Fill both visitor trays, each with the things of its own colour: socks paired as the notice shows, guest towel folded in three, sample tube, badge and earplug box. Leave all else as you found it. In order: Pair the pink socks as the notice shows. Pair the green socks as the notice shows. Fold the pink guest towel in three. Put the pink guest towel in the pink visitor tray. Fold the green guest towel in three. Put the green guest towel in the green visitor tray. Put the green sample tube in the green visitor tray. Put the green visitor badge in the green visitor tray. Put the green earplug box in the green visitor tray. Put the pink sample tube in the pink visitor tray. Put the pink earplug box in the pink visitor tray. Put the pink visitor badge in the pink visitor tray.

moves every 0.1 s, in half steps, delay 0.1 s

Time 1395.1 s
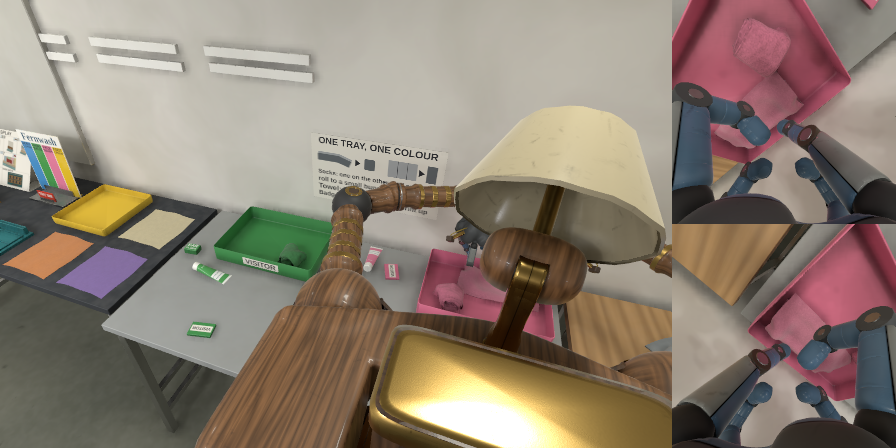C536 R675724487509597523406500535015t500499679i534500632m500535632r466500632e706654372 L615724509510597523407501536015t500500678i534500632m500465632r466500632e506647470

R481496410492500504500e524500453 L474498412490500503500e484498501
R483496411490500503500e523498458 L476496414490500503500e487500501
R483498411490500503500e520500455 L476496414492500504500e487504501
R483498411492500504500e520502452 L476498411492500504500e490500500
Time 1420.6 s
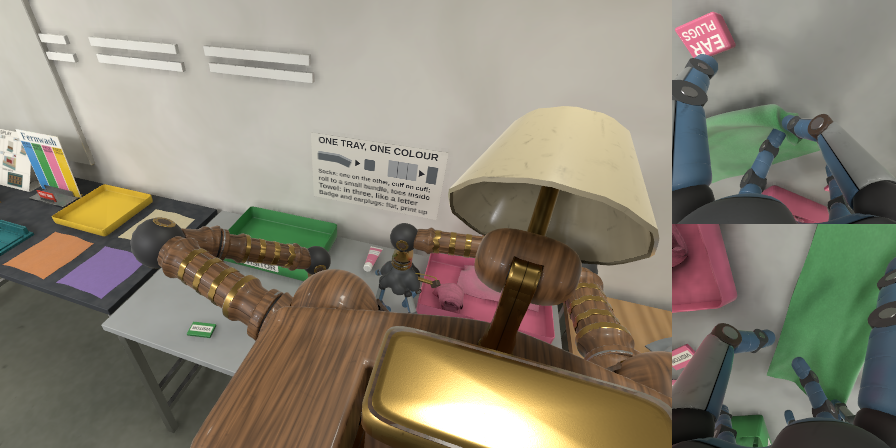C536 R545743468500600499406500466040t500470679i644500660m500530679r354500658e640664423 L489753459509599507408506538002t500510679i615500677m498489679r384500677e401633414

R452514532502480501500 L499500494507484490500
R451514531502480501500e432504512 L498500496507484490500
R451514534502480501500e431502510 L499500494508484489500
R453514535503482500500e428506507 L499500494508482489500
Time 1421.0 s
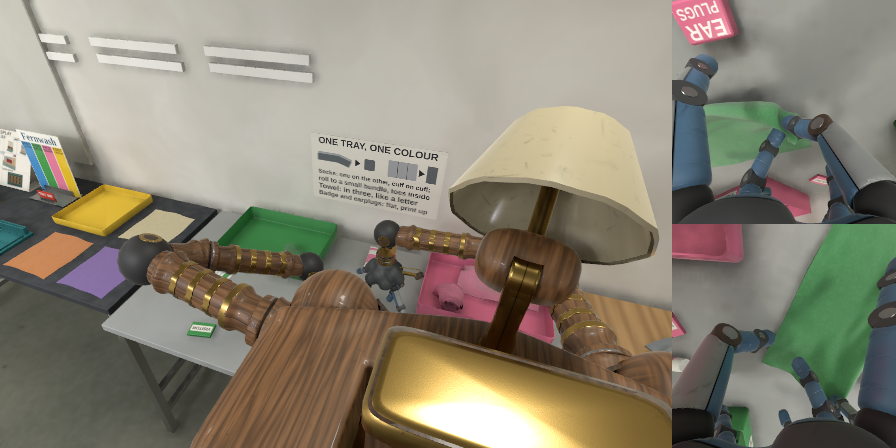C536 R534747476500600499413500451040t500470679i644500660m500530679r354500658e627665426 L489754459516598514404511526002t500510679i615500677m499489680r384500677e396638406

R451514534504482501500e430510504 L498500496508482489500
R451514534503482502500e426510503 L499500494508484489500
R452520529502482501500 L499500494507484490500
R454526523503482500500 L501500496507484490500
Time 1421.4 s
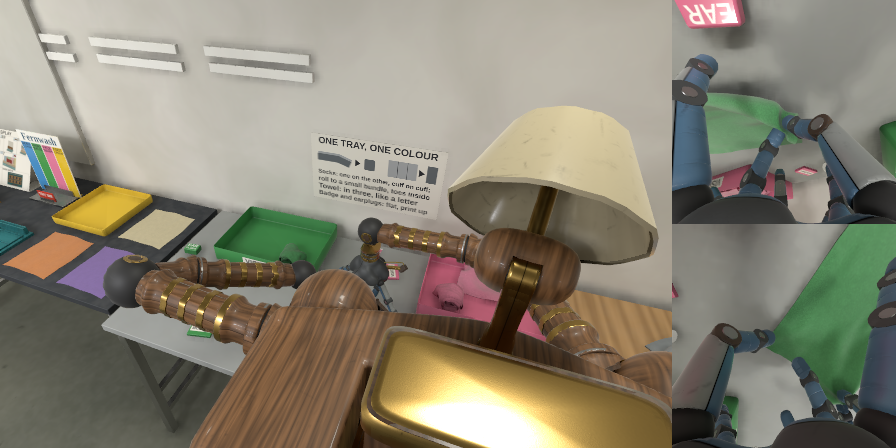C536 R523750484500600499420499439040t500470679i644500660m500530679r354500658e611667427 L488754459521595522403519514002t500510679i615500677m499489680r384500677e391644396

R454534516504484501500 L501500496508484489500
R457540508503488502500 L501500496508484489500e489534460
R467540501502490501500 L498500496507484493500e493522473
R478536499503492500500 L499500494506488495500e494512478
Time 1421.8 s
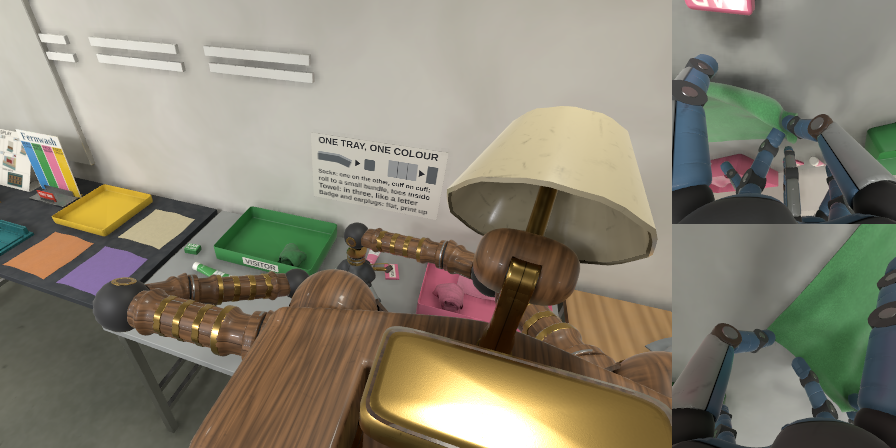C536 R512759488500600499428499431040t500470679i644500660m500530679r354500658e597671426 L488754459526592530403526503002t500510679i615500677m499489680r384500677e388652387

R491530499 L501500496505492494500e498502486
R498522499 L502498497504494495500e499494494
R501510498 L500498497501496498500
hold
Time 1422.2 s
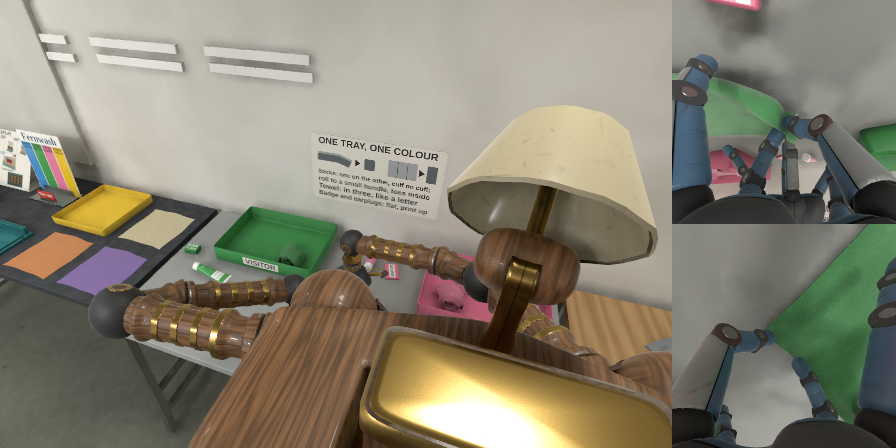C536 R510765488500600500430500429040t500470679i644500660m500530679r354500658e591674425 L488754459527590534404529498002t500510679i615500677m499489680r384500677e387653384

L501498498
hold
R502500497
R502508497
R501516496
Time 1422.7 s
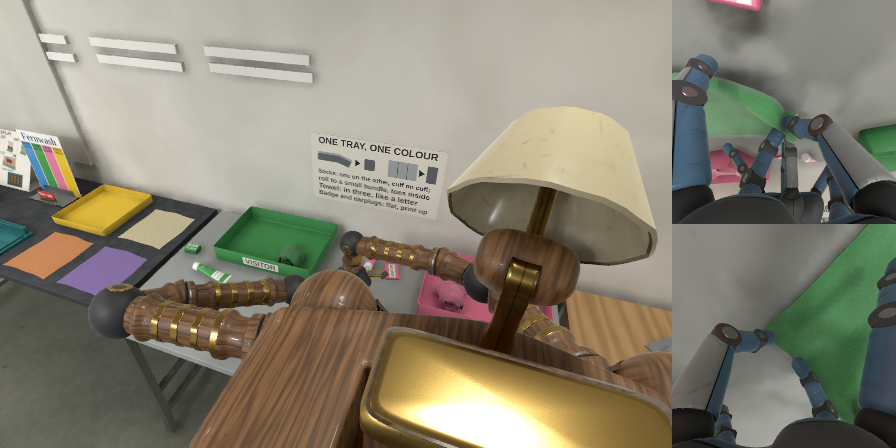C536 R510766488500600500430500429040t500470679i644500660m500530679r354500658e592675425 L488754459527590534404529498002t500510679i615500677m499489680r384500677e387652384

R499518494
R499516494
R501508496
hold
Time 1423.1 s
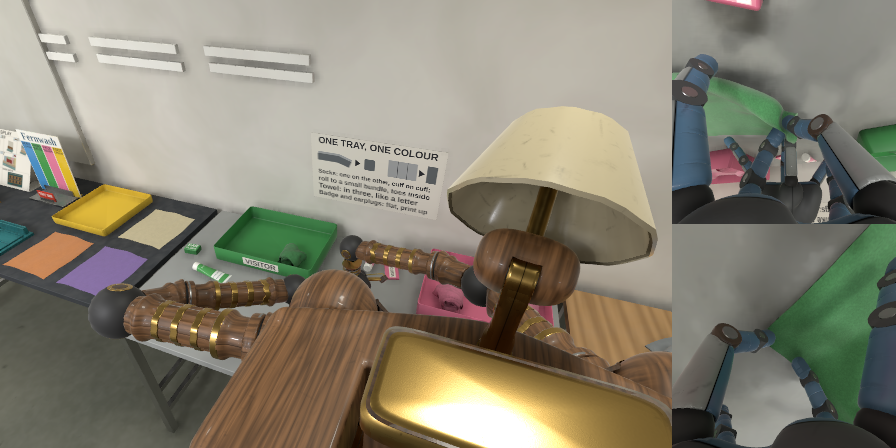C536 R510770488500600500430500429040t500470679i644500660m500530679r354500658e591677424 L488754459527590534404529498002t500510679i615500677m499489680r384500677e387652384

hold
R501498496499500502500
hold
R501500498
R501502498
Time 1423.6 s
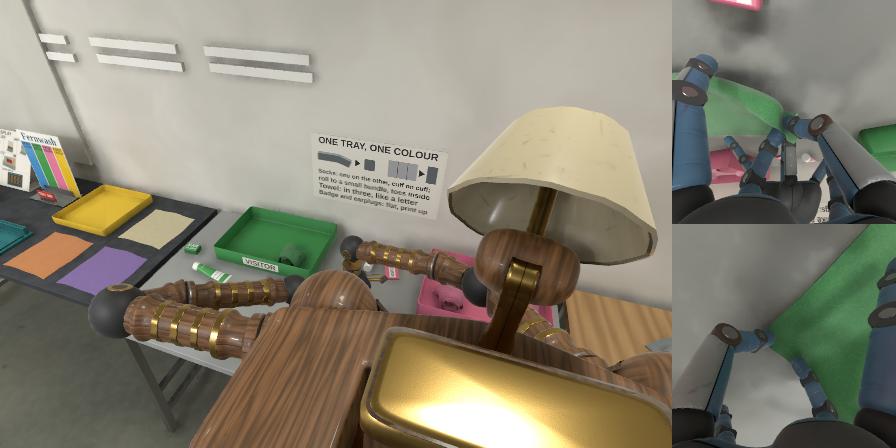C536 R510770487500600500430499429040t500470679i644500660m500530679r354500658e591678424 L488754459527590534404529498002t500510679i615500677m499489680r384500677e387652384

R501504496
R502502497
R502502497
hold
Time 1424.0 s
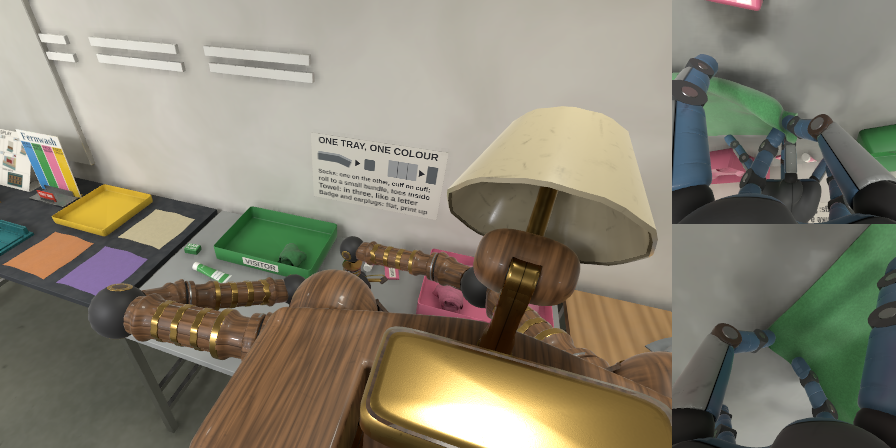C536 R510771488500600500430499429040t500470679i644500660m500530678r354500658e591678424 L488754459527590534404529498002t500510679i615500677m499489680r384500677e387652384

hold
R502502497
Rm500500501
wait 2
Rt500504500i502500498m500495500
R501502496
R499502494t500504500m500495500
Rt500504500m500495500
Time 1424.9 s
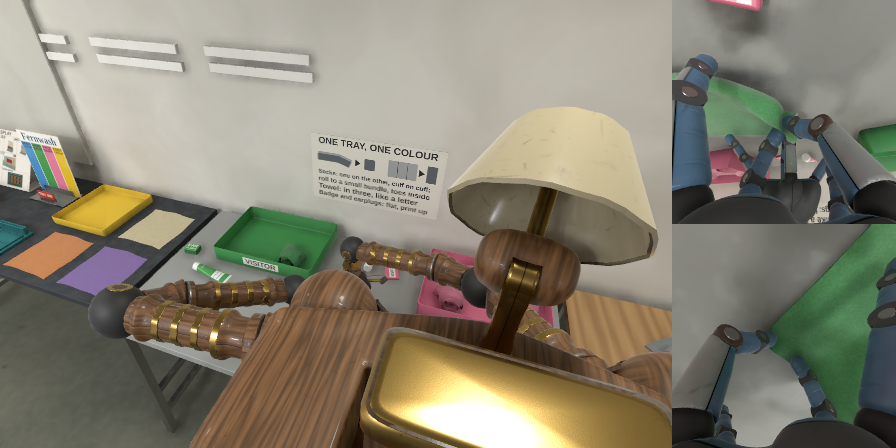C536 R510771488499600500430499429033t500473679i643500660m500526679r354500658e591679424 L488754459527590534404529498002t500510679i615500677m499489680r384500677e387653384

R499502494t500504500m500495500
Rt500504500m500495500
R499504494t500504500m500495500
Rt500504500m500496500
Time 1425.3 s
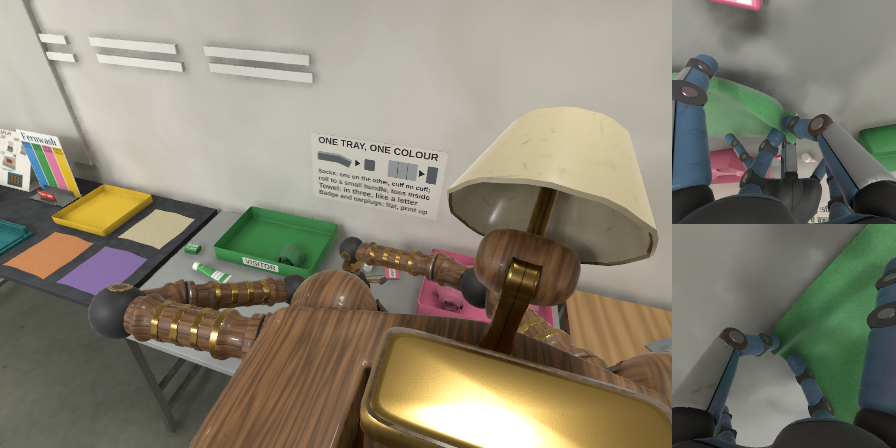C536 R509771487500600500430499429023t500478678i643500661m500520679r354500658e590679424 L488754459527590534404529498002t500510679i615500677m499489680r384500677e387653384

R501502496t500504501m500496501
R502502494t500503501m500496501
R502502494t500504500m500496500
R501504496t500505500m500495500
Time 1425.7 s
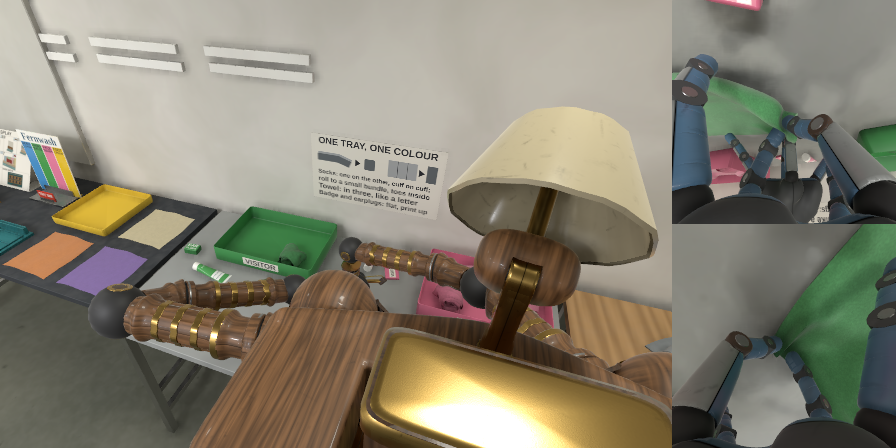C536 R509771487499600500430499429012t500483679i643500661m500516679r354500658e590679424 L488754459527590534404529498002t500510679i615500677m499489680r384500677e387653384

R499504494t500505500m500494500
Rt500504500m500499500
R501502496t500502499m500497499
Rt500508496i502500498m500488494r502500502
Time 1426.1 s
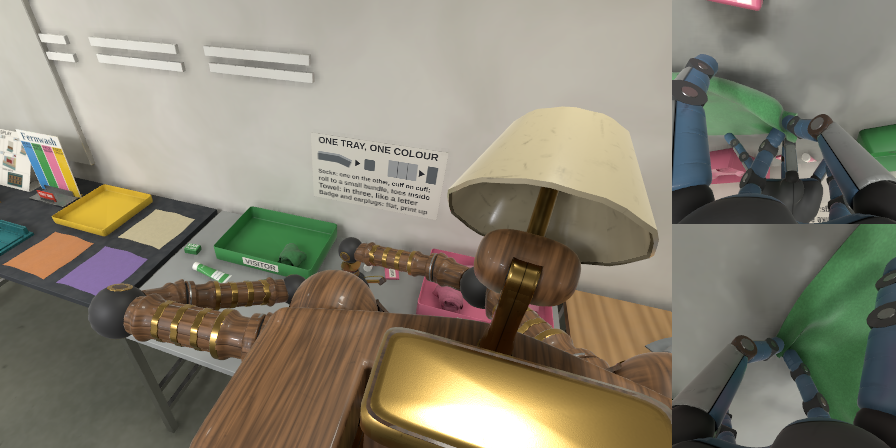C536 R509771486499600500430499429006t500487680i643500661m500512680r354500658e590679424 L488754459527590534404529498002t500510679i615500677m499489680r384500677e387653384

R501504496t500513492i498500502m500480488r506500505
Rt500517490i494500505m500476484r510500508
Ri492500506r509500507
Ri491500506r508500506
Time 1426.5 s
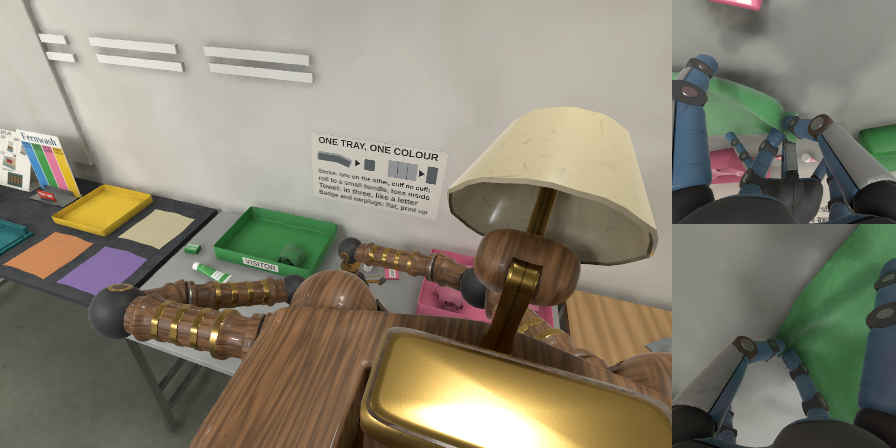C536 R508771486500600500430499429002t500488679i639500664m500510679r361500664e590679424 L488754459527590534404529498002t500510679i615500677m499489680r384500677e387653384

Ri493500505r508500506
Ri492500505r508500505
Ri492500505r508500505
Rr507500504
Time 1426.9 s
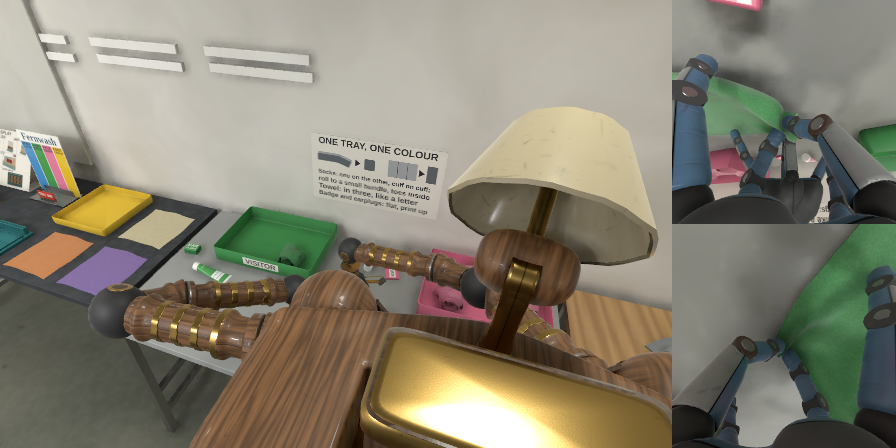C536 R508771486500600500430500429002t500488679i629500671m500510679r371500670e590679424 L488754459527590534404529498002t500510679i615500677m499489680r384500677e387652384

Ri495500503r507500504
R502496497i496500502r507500503 Le501492506
R504484498i496500502r505500503 L500496497500502500500e503474512
R504468501499502502500m500478486r505500502 L501494496500504503500e505460521
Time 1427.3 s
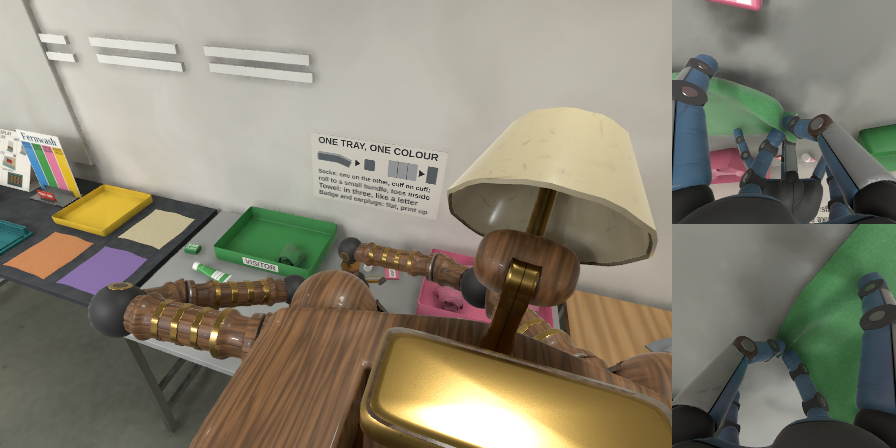C536 R509770486500600500430500429002t500488679i622500674m500510678r379500675e590679424 L488754459527590534404529498002t500510679i615500677m499489680r384500677e387652384

R508452503498504503500i497500501r505500502 L499492494500506503500e508458520
R510444503495504504500r503500501 L501488496500508503500e509458519
R512432504495504504500i497500501r502500501 L500484497499508504500e507460517
R516432499495506504500i497500501 L501480498499510504500e510458520
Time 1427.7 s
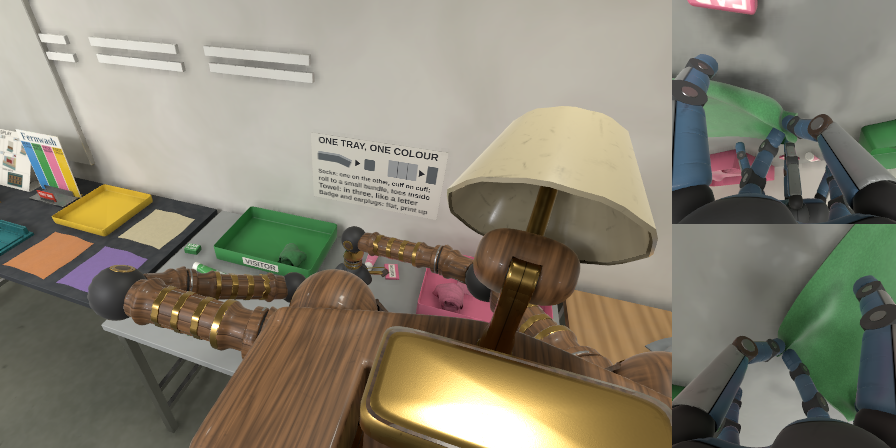C536 R510760487497600497428496431002t500488679i619500676m500510679r384500677e593674425 L488753458527591533404527503002t500510679i615500677m499489680r384500677e389643387

R518434496496510502500i497500501 L501478498499512504500e514450522
R521440491498514503500 L506472499498514503500
R528442486498518503500 L513466499496518502500
R538446481498520503500 L518460498496518502500e524438525
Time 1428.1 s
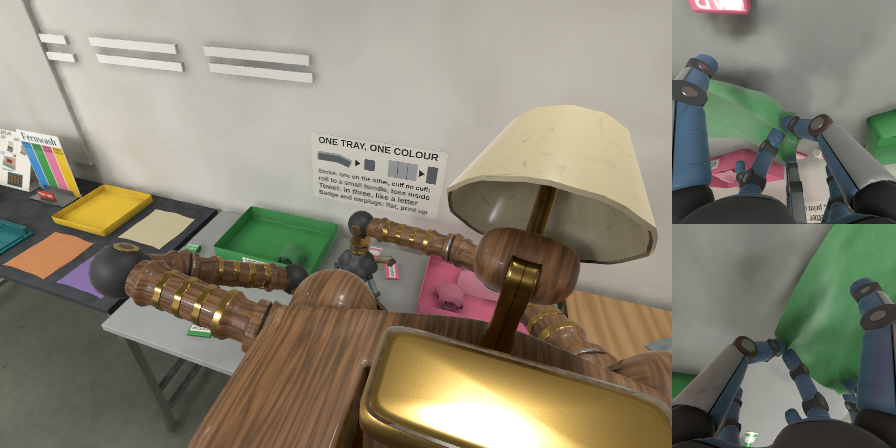C536 R514746486495600496422493438002t500488679i616500677m500510679r384500677e601668427 L488747459527592529404524512002t500510679i615500677m499489680r384500677e391632391

R545448476498522503500 L523454499496518502500e524446522
R550450472496522502500 L527448500496520502500e527440524
R554452470496522502500 L532444501496520502500e528446525
R557454469497522500500 L534444500495520504500e513482517
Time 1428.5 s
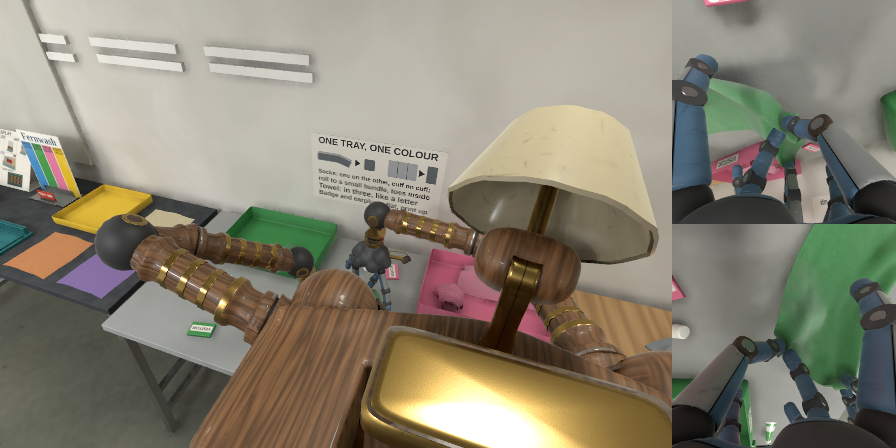C536 R524735481492600496413491452002t500488679i615500677m501510679r384500677e616664427 L494737459529593522406523526002t500510679i615500677m499489680r384500677e397618396

R559454469497520500500e567482492 L536442499493520503500e502512511
R558452468496520502500e569480490 L537442500494520501500e498520513
R558452468498522503500e565482488 L538444498496520502500e498526520
R555452468498520503500e559484486 L538446498496518502500e504516528
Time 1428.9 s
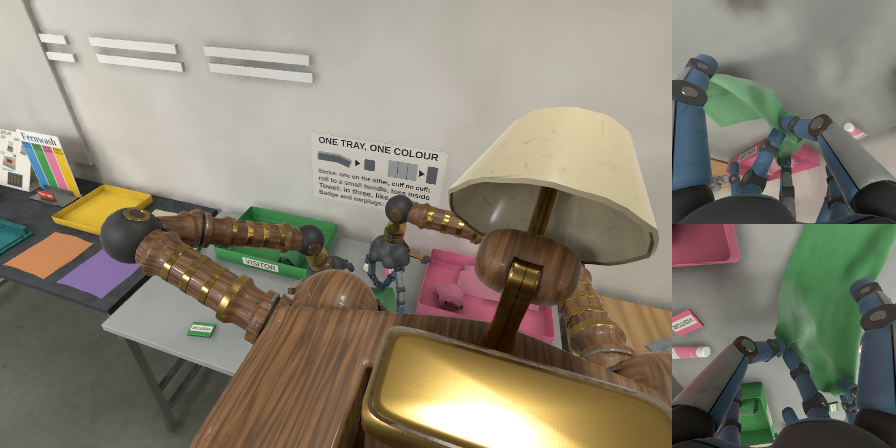C536 R536724475489599497406489467002t500488679i615500677m501510679r384500677e633660425 L501724459529595514410522539002t500510679i615500677m498489680r384500677e399616399

R551452470499518502500e552482486 L537448500499516502500e504522528
R550450472500518500500e547480487 L537450500500514503500e503528530
R547450472500516500500e545478486 L538452498500514503500e511508533
R547450472500514500500e545476483 L540452496502514501500e510498524
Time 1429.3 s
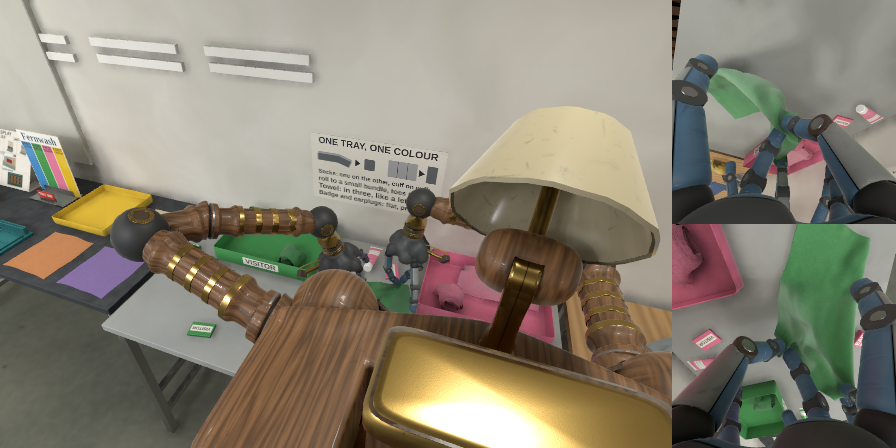C536 R548714469488599499402488481001t500489679i615500677m502510679r384500677e647655422 L509713459529595510415520549001t500510679i615500677m498489680r384500677e400619404

R550450472500514500500 L544450497502514501500e516510539
R550450472503516500500 L544450497500512503500e518516547
R549450474503516500500 L546452498500512503500
R548452471500514500500 L545452496502514501500
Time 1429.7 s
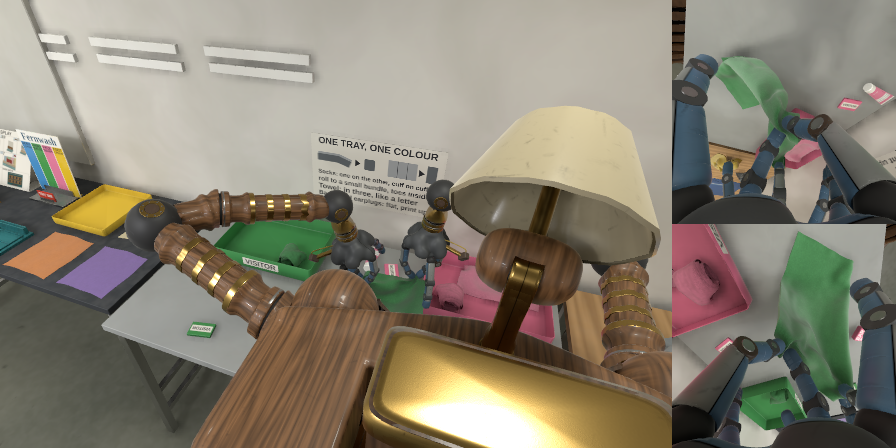C536 R558703463488599503401488493001t500489679i615500677m502510679r384500677e659649417 L519702459528596508420518557001t500510679i615500677m498489680r384500677e404619411

R548450471502514501500 L547450497502514501500
R545450471503516500500 L548450495502514501500e536492546
R545448471503516500500 L549450494500514503500e533510553
R547448472500514500500 L548448495500512503500e536508553
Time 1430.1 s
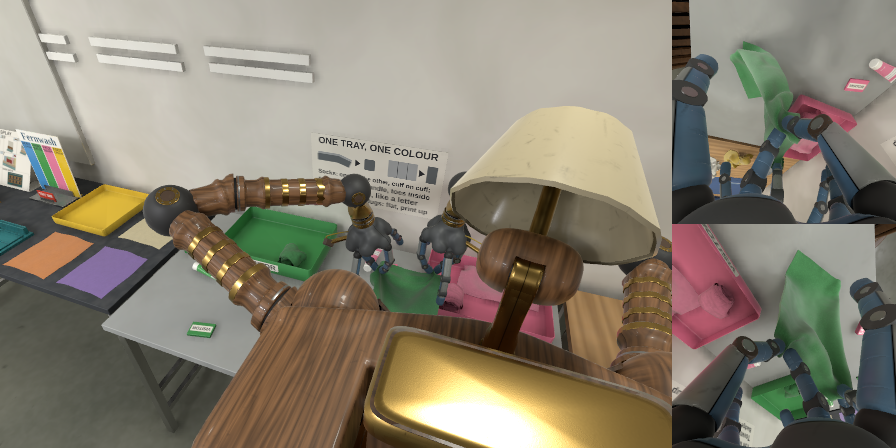C536 R568692457488599507401488504001t500489679i615500677m502510679r384500677e669644411 L529691458527596506427516566001t500510679i615500677m497489680r384500677e410616420

R546450474500514500500 L547448497502512501500e540490544
R544450473503514500500 L548448495503514502500e542478538
R544448470503516500500 L547448492503514502500e544502549
R544446470503516500500 L546446491503512502500e546514553
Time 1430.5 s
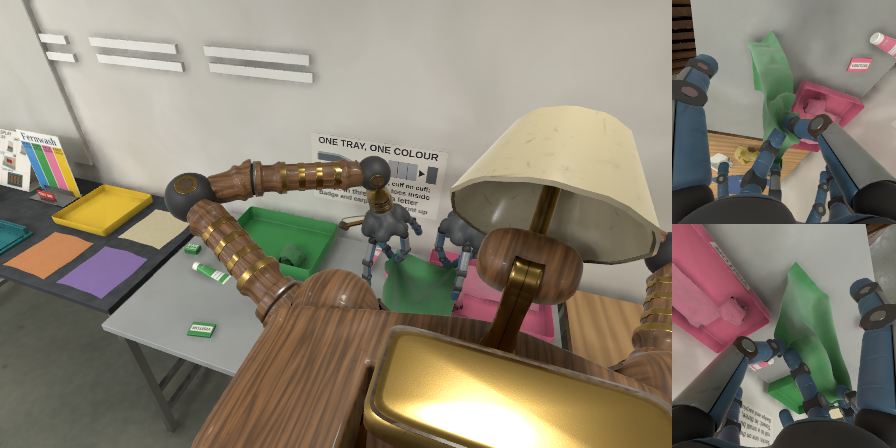C536 R578681451489599511402487515001t500489679i615500677m502510679r384500677e677637404 L539680457525597505433514573001t500510679i615500677m497489680r384500677e419614429

R542446473503514500500 L545446493503512502500e546496543
R540444472503512500500 L545446493503514502500e550492541
R541444470504512501500 L546444491505514504500e554506549
R537448473503512500500 L543448492506512502500e552500540
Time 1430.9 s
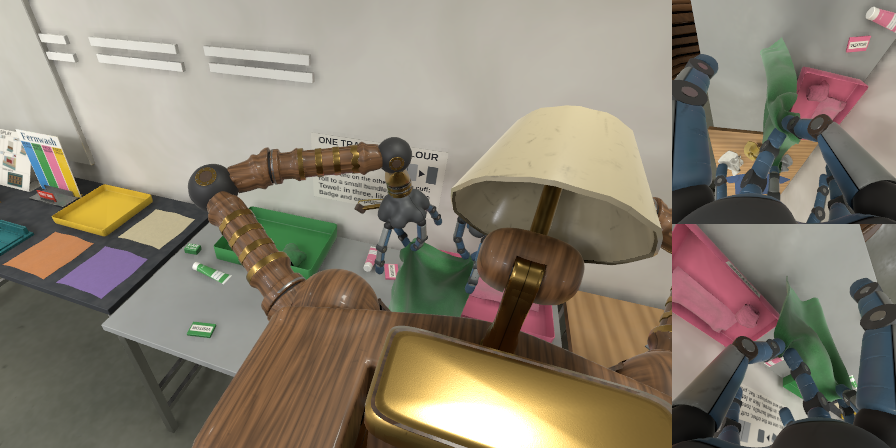C536 R587669446490598515404487526001t500489679i615500677m503510679r384500677e685630396 L549668456524597505441511580001t500510679i615500677m497489680r384500677e428614438

R532454476503510500500 L539454491504510501500
R522464479503508500500 L530464492503508502500
R516472485501506498500 L522472494e532496521
R511482491500504500500 L514482495502504501500e520510520
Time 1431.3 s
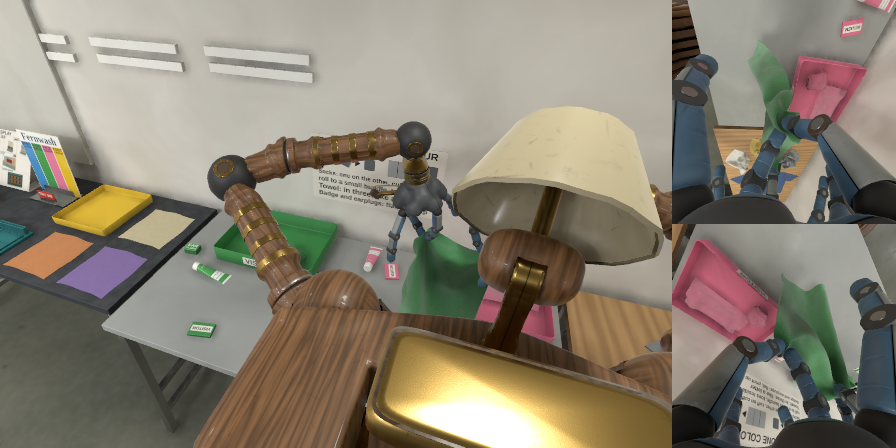C536 R594660441491598518406486532001t500489679i615500677m503510679r384500677e689625389 L556659455523597506446507584001t500510679i615500677m497489680r384500677e438611444

hold
hold
L500498497
hold
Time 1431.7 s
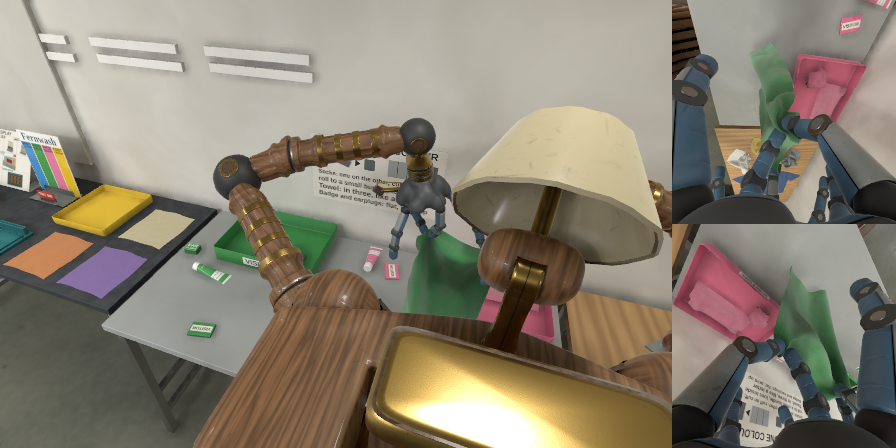C536 R595658441491598518407486533001t500489679i615500677m503510679r384500677e690624388 L558658455523597506448507585001t500510679i615500677m497489680r384500677e440612446

hold
hold
hold
hold
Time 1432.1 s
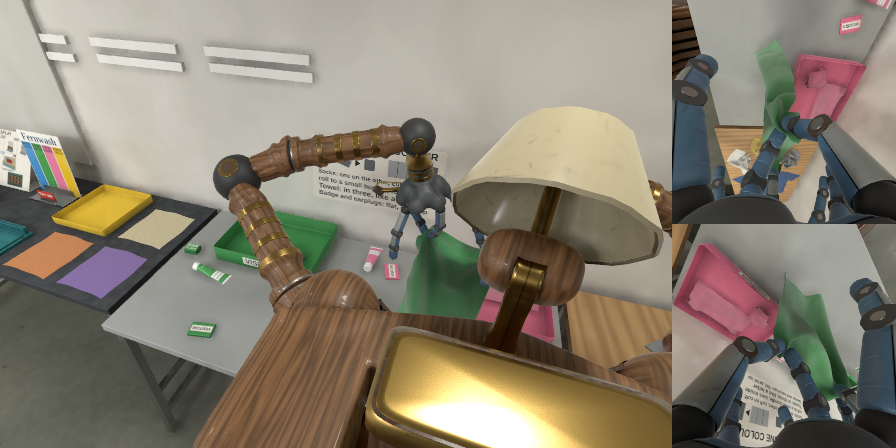C536 R595658441492598518407486533001t500489679i615500677m503510679r384500677e690624388 L558658455523597506448507585001t500510679i615500677m497489680r384500677e440612446

hold
hold
hold
hold
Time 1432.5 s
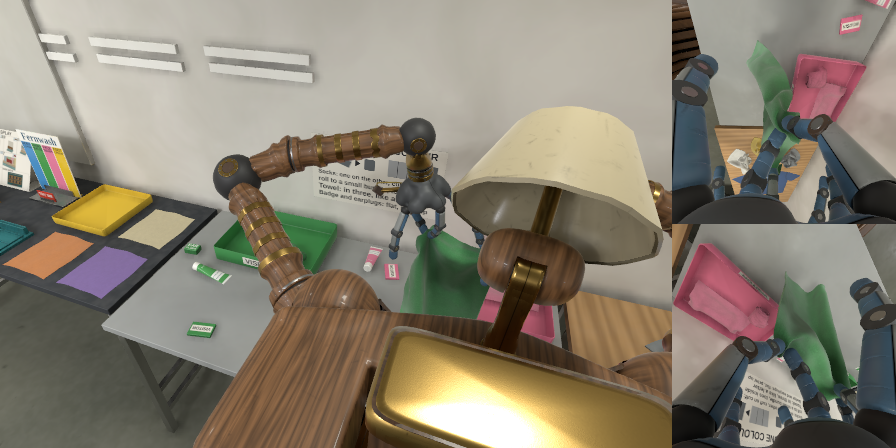C536 R595658441492598518407486533001t500489679i615500677m503510679r384500677e690624388 L558658455523597506448507585001t500510679i615500677m497489680r384500677e440612446

hold
hold
hold
hold
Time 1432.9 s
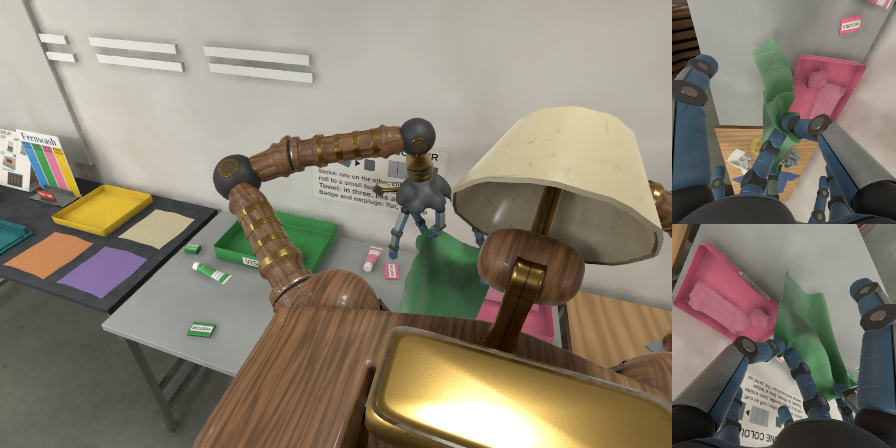C536 R595658441492598518407486533001t500489679i615500677m503510679r384500677e690624388 L558658455523597506447507585001t500510679i615500677m497489680r384500677e440612446

hold
hold
hold
hold
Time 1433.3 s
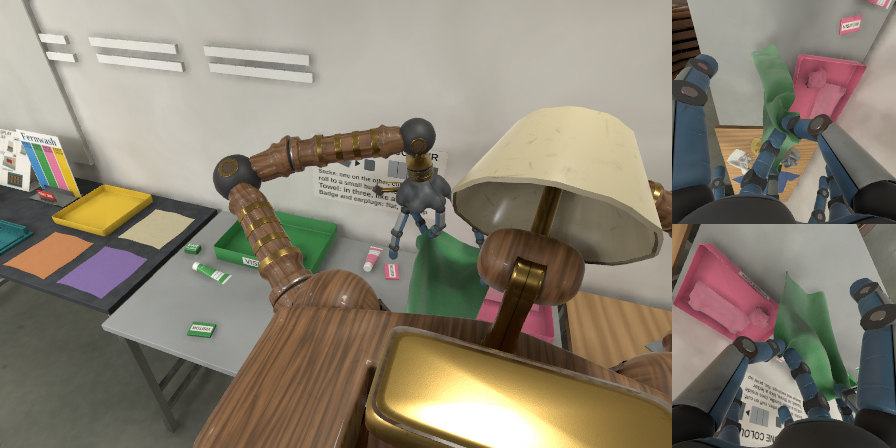C536 R595658441492598518407486533001t500489679i615500677m503510679r384500677e690624388 L558658455523597506447507585001t500510679i615500677m497489680r384500677e440612446

hold
hold
hold
hold
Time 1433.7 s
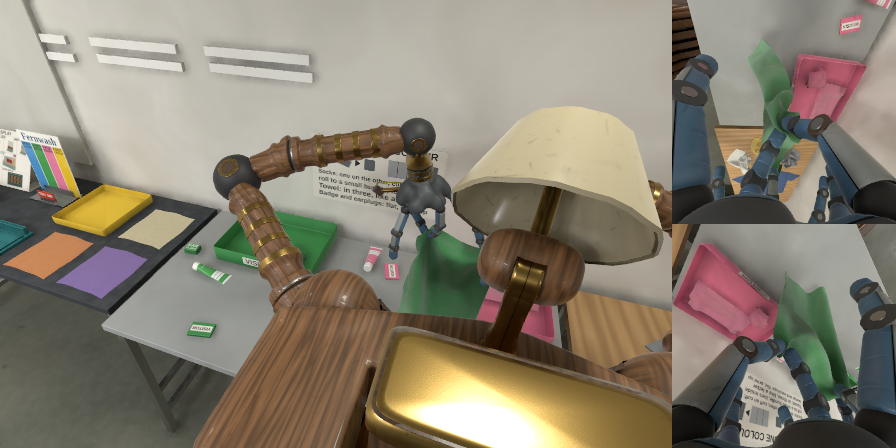C536 R595658441492598518407486533001t500489679i615500677m503510679r384500677e690624388 L558658455523597506447507585001t500510679i615500677m497489680r384500677e440612446

hold
hold
hold
hold
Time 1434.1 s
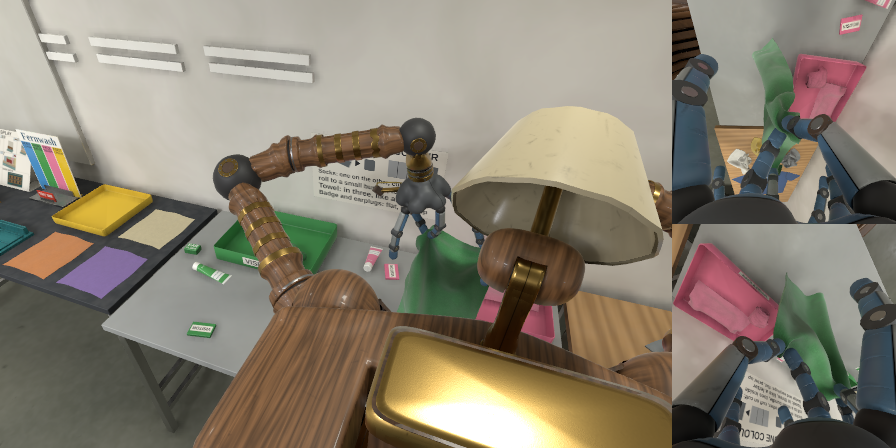C536 R595658441492598518407486533001t500489679i615500677m503510679r384500677e690624388 L558658455523597506447507585001t500510679i615500677m497489680r384500677e440612446

hold
hold
B499505500
B497514500
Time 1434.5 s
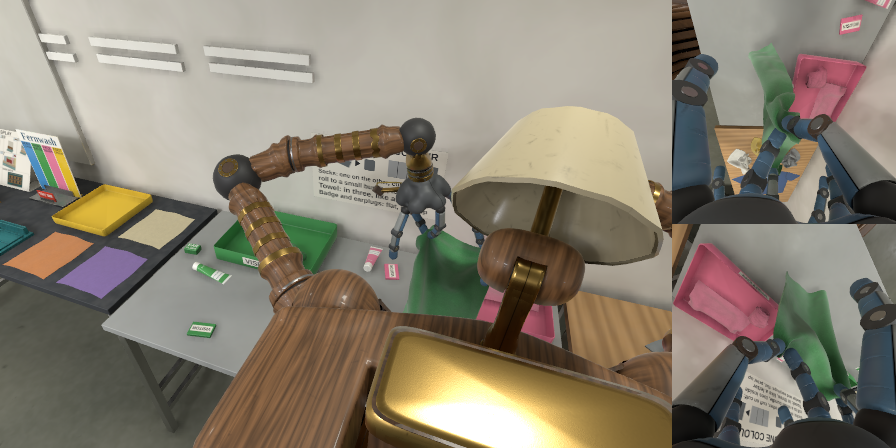C536 R595658441491598518407486533001t500489679i615500677m503510679r384500677e690624388 L557658455523597506447507585001t500510679i615500677m497489680r384500677e440612446

B494524500
B492533501
B490541501
B488547501
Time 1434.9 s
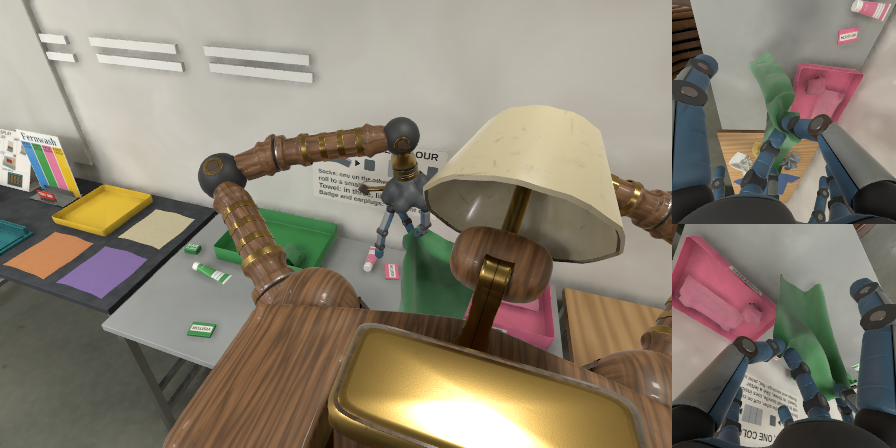C536 R583658442491598518407485533001t500489679i615500677m503510679r384500677e680624389 L546657456522597506447506585001t500510679i615500677m497489679r384500677e430612447

B487553501
B487557501
B486559501
B485559502
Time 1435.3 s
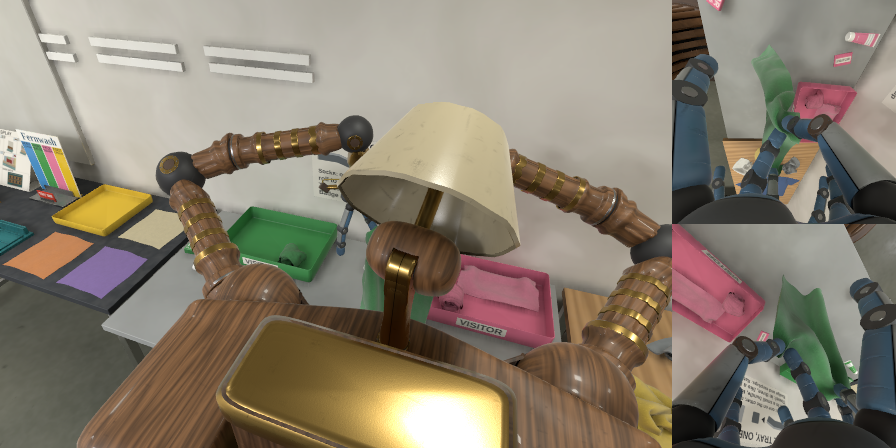C536 R558658446491598518407486533001t500489679i615500677m503510679r384500677e656624393 L520657460522597506447507585001t500510679i615500677m497489680r384500677e406612450

B486559502
B487556502
B487552501
B488546501
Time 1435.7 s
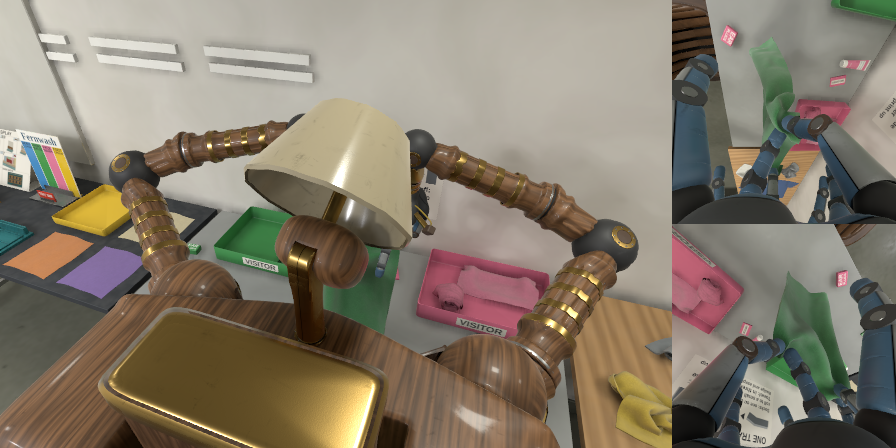C536 R530658449492598518406486532001t500489679i615500677m503510679r384500677e630624397 L493658463523597506447507584001t500510679i615500677m497489680r384500677e379612453

B491540501
B493531501
B495522500
B497513500
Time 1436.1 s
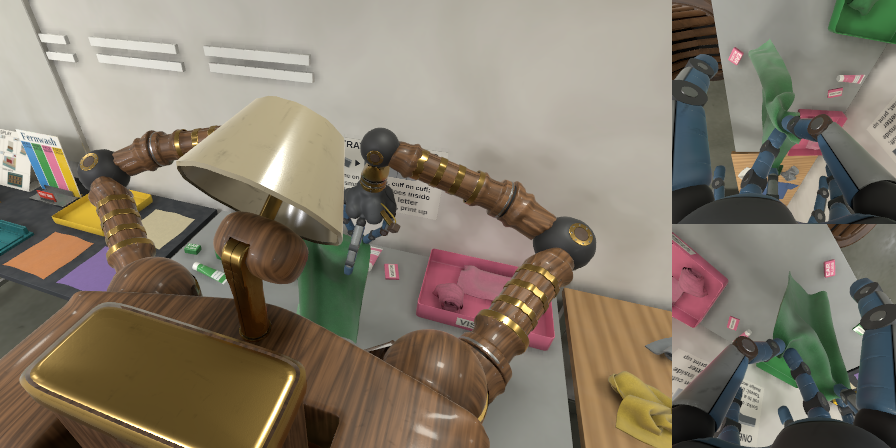C536 R513658451492598518406486532001t500489679i615500677m503510679r384500677e611624399 L476658465523597506446507584001t500510679i615500677m497489680r384500677e361612455

hold
hold
hold
hold
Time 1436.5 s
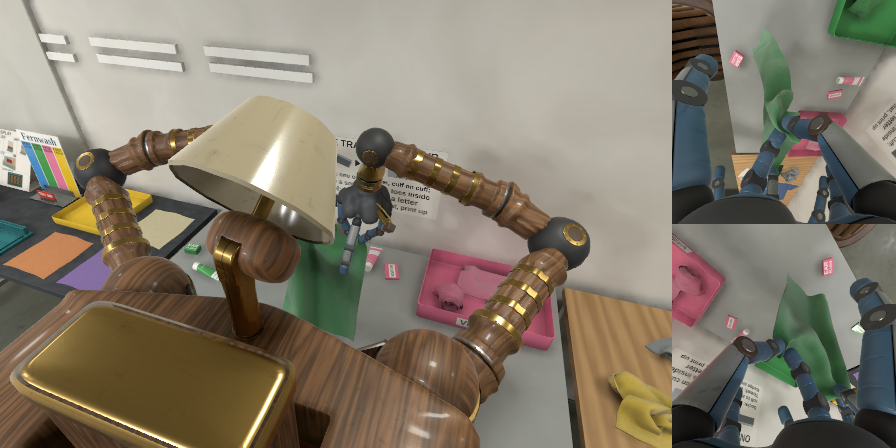C536 R512659451491598518406486532001t500489679i615500677m503510679r384500677e608624399 L475658465523597507447507584001t500510679i615500677m497489680r384500677e358612455

hold
hold
hold
hold
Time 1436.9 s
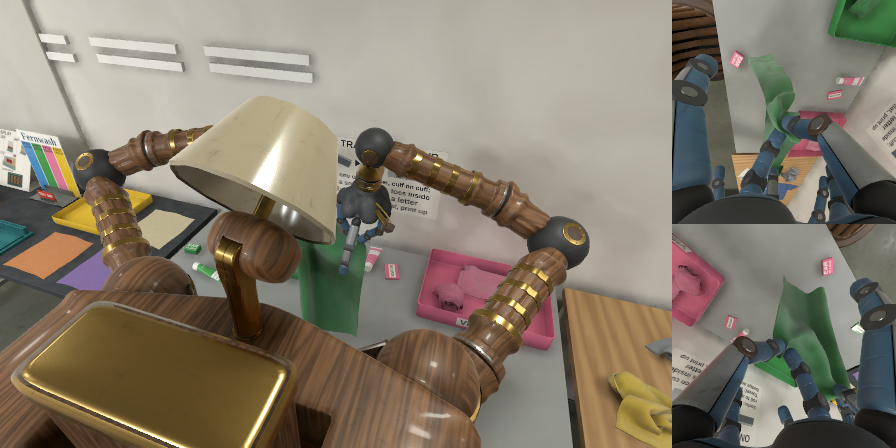C536 R511658451491598518406486532001t500489679i615500677m503510679r384500677e608624400 L474658465523597507446507584001t500510679i615500677m497489680r384500677e357612455

hold
hold
hold
hold
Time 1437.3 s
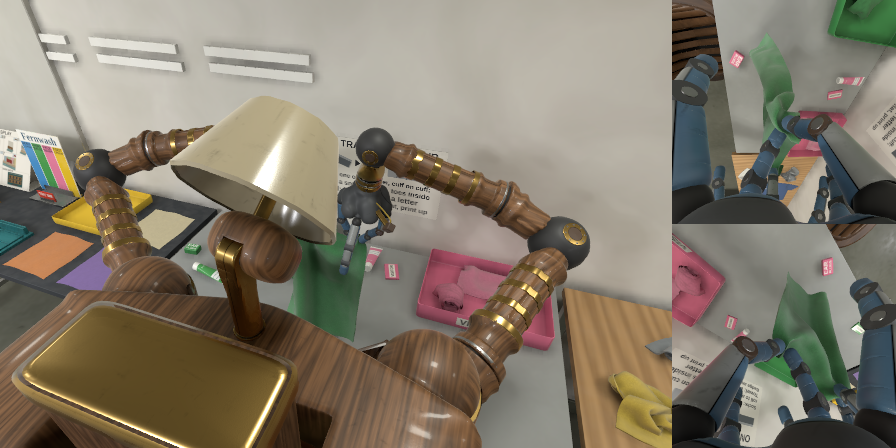C536 R512658451491598518406486532001t500489679i615500677m503510679r384500677e608624400 L474658465523597507446507584001t500510679i615500677m497489680r384500677e357612455

hold
hold
hold
hold
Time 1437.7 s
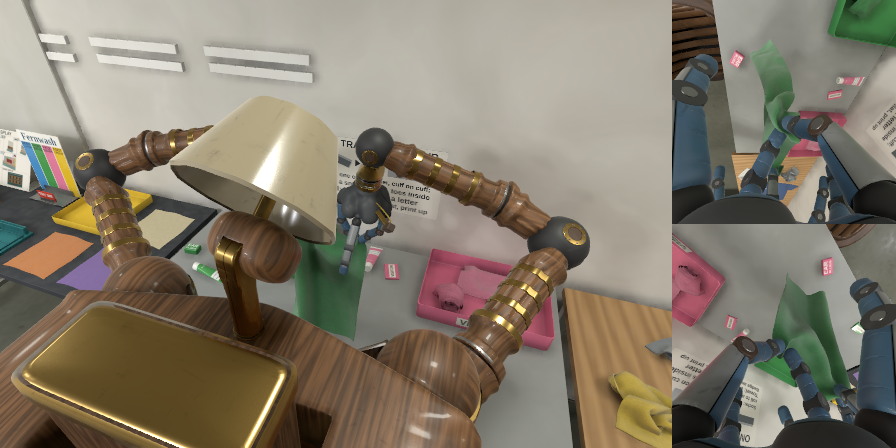C536 R512658451491598518406486532001t500489679i615500677m503510678r384500677e608624400 L474658465523597507446507584001t500510679i615500677m497489680r384500677e357612455

hold
hold
R505500504 L505500504
R509500511 L509500511
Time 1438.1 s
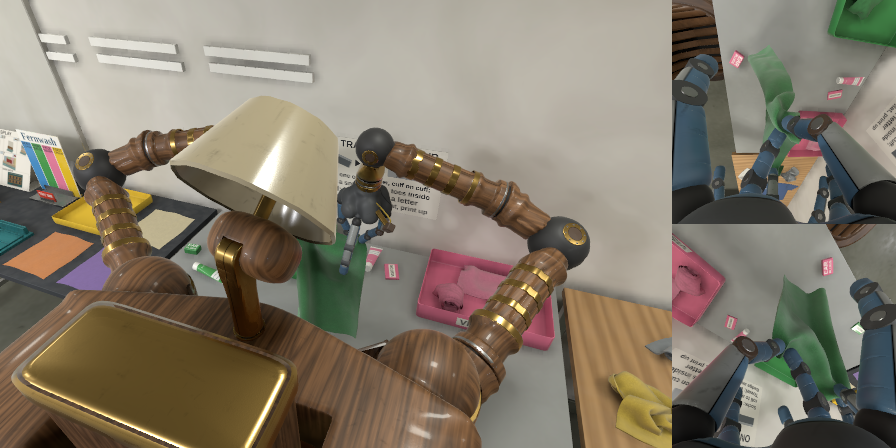C536 R512658452491598518406486532001t500489679i615500677m503510678r384500677e608624400 L474658465523597507446507584001t500510679i615500677m497489680r384500677e357612455

R515502521 L514502522
R519504528 L519504528
R523504536503500500500 L521504535503498500500e522500514
R525504540 L525504540e524500515
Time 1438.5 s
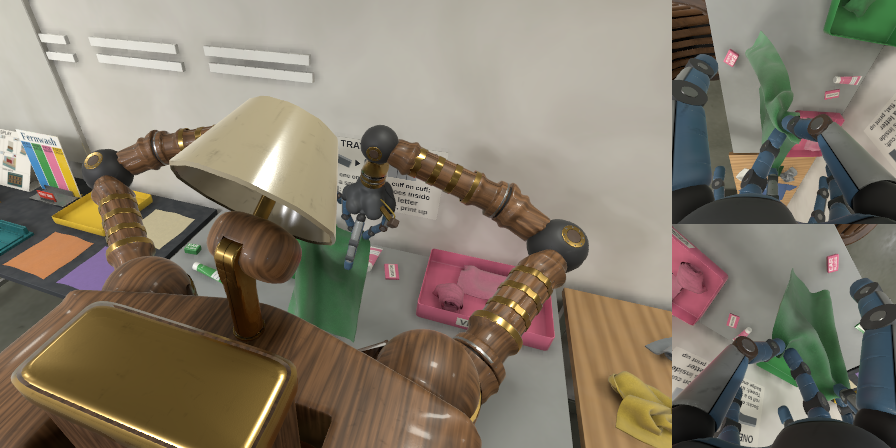C536 R515659458491598518406486532001t500489679i615500677m503510678r384500677e608626400 L478659471523597506446507584001t500510679i615500677m497489680r384500677e360613458

R528504540503502500500 L527502542503498500500e526506519
R527504542 L526504543e528508520
R527504542 L526504543501498498500e529508518
R526504543504500498500 L526504543504498498500e529510518
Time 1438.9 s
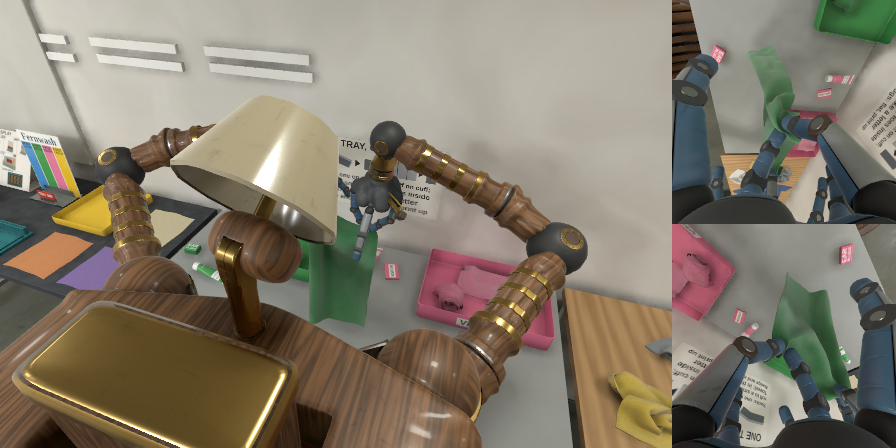C536 R521661468491598519407485533001t500488679i615500677m503510678r384500677e608628400 L483660481523597507445506583001t500510679i615500677m497489679r384500677e366613461

R526504543 L526504543504498498500e530510519
R527504542 L526504543e532508518
R528504543503502500500 L526506543e532510518
R527504542 L527504542503498500500e534508517
